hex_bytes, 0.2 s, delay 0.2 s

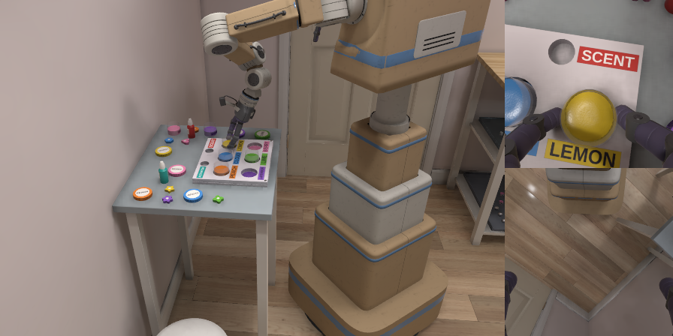R 267 463 1553, 0 100 0, -85 0 -53, 126, tips 0 -74 146, 0 74 147. L -89 742 1313, -42 91 -4, -10 0 100, 43, tips 0 30 146, 0 -29 147. Base. Camera 1559, -1 54 84, 100 2 0

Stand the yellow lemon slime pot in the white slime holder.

8008008008008008000008008008008008008007FF8027F9800800800A4880086A81380077081A800800800
